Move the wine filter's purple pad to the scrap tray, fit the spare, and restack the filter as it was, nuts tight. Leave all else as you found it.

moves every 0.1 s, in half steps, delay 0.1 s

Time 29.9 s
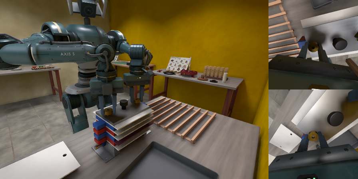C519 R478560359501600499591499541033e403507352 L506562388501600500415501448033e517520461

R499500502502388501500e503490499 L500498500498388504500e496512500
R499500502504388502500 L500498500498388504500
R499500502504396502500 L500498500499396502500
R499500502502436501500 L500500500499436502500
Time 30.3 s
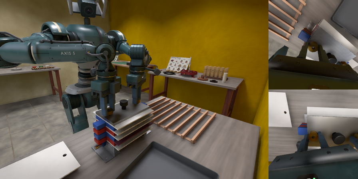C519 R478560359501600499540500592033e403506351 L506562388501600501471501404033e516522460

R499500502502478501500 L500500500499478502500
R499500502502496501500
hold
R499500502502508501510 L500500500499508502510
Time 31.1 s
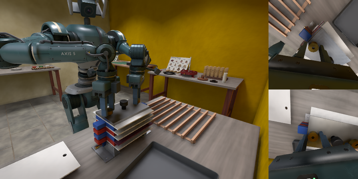C519 R478560360500600500544500590042e403507352 L506562388501600500467500406042e516522461

R501500498497612501500 L500500500500610500500
R500500500497610501500 L500500500498612499500e512480502
R500500500499610502500 L500500500498612499500
R500500500499612502500e500500500 L500498500500610500500
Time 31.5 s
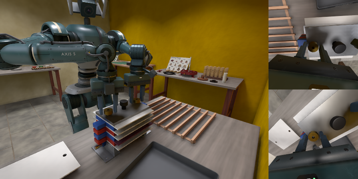C519 R478560359500600500599500517042e403508352 L506562388500600500404500471042e519518461

R500500500497612501500 L500500500500610500500
R500498500497610501500 L500500500498612499500
R500500500499610502500 L500500500498612499500
R500500500499612502500 L500500500500610500500
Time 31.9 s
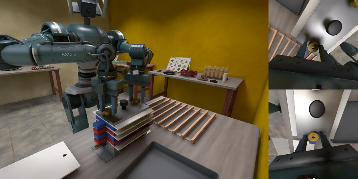C519 R478560360500600500585500447042e403508352 L506562388500600500410500543042e520516461

R500500500498612499500e500500500 L500500500500610500500
R500500500497610501500 L498500499498610499500
R498500499499610502500 L500500500498612499500e506484501
R500502500500610500500 L500500500500612500500
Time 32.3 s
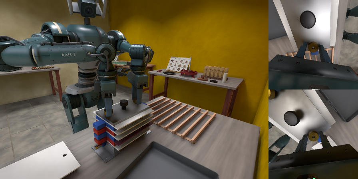C519 R478560359500600500507500400042e403510352 L506562388500600500480500598042e521513461

R501500498497612501500 L500500500498610499500
R500498500497612501500e500500500 L497500501498610499500
R500500500499610502500 L500500500498610499500
R500500500500610500500 L500498500500612500500
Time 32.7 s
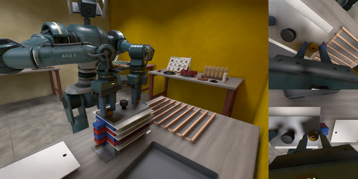C519 R478560359500600500439500421042e403511352 L506562388500600500551500586042e521511461

R500502500497612501500 L500500500500612500500
R500500500497596501481 L500500500498596499481e504486500
R500500500500518500500 L500500500500518500500
R500500500503436499500e496492498 L500500500500436500500
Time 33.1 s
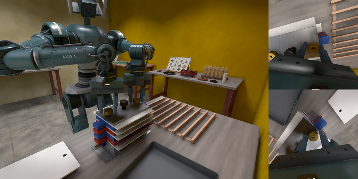C519 R478560359500600500401500489034e404512352 L506562388500600500597500523034e522509461

R500500500503396499500 L498500499500396500500
R500500500503388499500 L498500499501388503500
R500500500503388499500 L498500499501388503500
R500500500504390497500 L498500499502388501500
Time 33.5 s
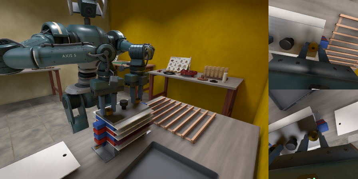C519 R478560359499600499427499432033e404511352 L506562388500600500564500577033e521510461

R500500500504390497500e496490498 L498500499501388503500
R500500500505388498500 L498500499501390503500
R500500500505388498500 L498500499501390503500
R500500500504390500500 L498500499501388503500e498506499
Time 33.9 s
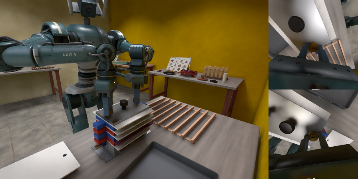C519 R478560359500600498502498400033e403509352 L506562388501600500486500599033e521513461

R500500500506390501500 L498500499501388503500
R499500502506388501500 L500500500501390503500
R499498502506388501500e503492499 L500498500501390503500
R499498502505388503500 L500498500501388503500
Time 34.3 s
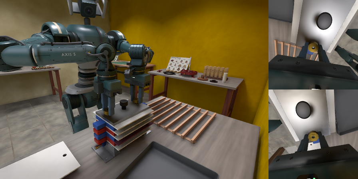C519 R478560359501600498582498442033e403508352 L506562388501600500412501548033e520515461

R499498502505390503500 L500496500501388503500
R499496502505390503500 L500496500501388503500
R499496502504388502500e505490498 L500496500501390503500e495510502
R499496502503388504500 L500494500500390504500
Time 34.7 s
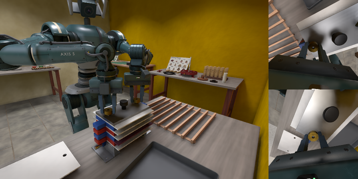C519 R478560359501600499599499511033e403508352 L506562388501600500403501476033e518518461

R499494502501388503500 L500494500500388504500
R499494502502388501500 L500494500498388504500
R499494502502390501500 L500492500499388502500e494510499
R499492502502398501500 L500492500499396502500e496508500
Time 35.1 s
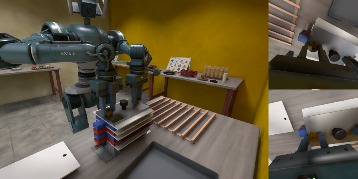C519 R478560359501600500558500581033e403507351 L506562388501600501452501412033e517521460

R499492502502434501500 L500492500499436502500
L500492500497478501500
L500492500497496501500
hold
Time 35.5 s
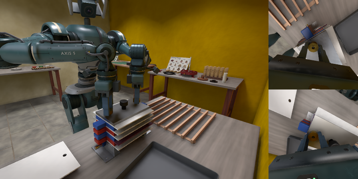C519 R478560359501600499513501599033e403507351 L506562388501600501500501400033e516523460

R499498502500500500500 L499498502500500500500
hold
hold
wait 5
R499498502500508500510 L500498500500508500510
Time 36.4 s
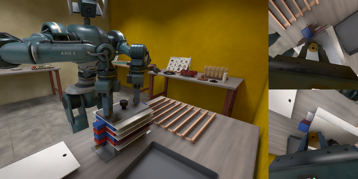C519 R478560359501600499512501599033e403507351 L506562388500600501500501400033e516523460

R499496502502546501509 L500496500497548501500
R500494500501588503500 L500494500497588501500
R500498500499608502500 L500498500498606499500
R501500498497610501500 L500500500500610500500
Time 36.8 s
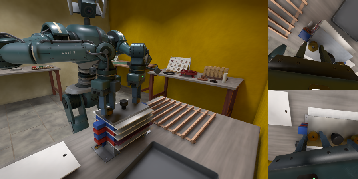C519 R478559359500600500554500584042e403507352 L506561388500600500457500410043e517521461

R498502499499610502500e500500500 L500500500500612500500
R500502500499612502500 L500500500500612500500
R500500500497612501500 L500500500498612499500e511480501
R500500500497610501500 L500500500498610499500
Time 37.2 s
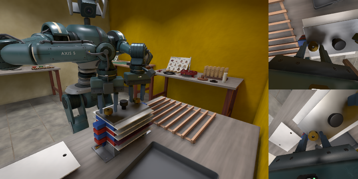C519 R478559359500600500599500517042e403508352 L506561388500600500404500471043e518518461

R500500500499610502500 L499500502500610500500
R500500500499612502500 L500502500500610500500
R500502500497612501500e500500500 L500502500498612499500
R500502500497610501500 L500500500498612499500
